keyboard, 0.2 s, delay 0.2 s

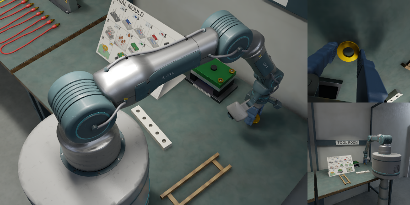R 380 1118 786, -7 99 -8, -65 -11 -75, 55. Base. Camera 1156, 0 79 62, 100 0 0

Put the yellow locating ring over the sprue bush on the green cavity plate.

> a15 r26 w23 x8
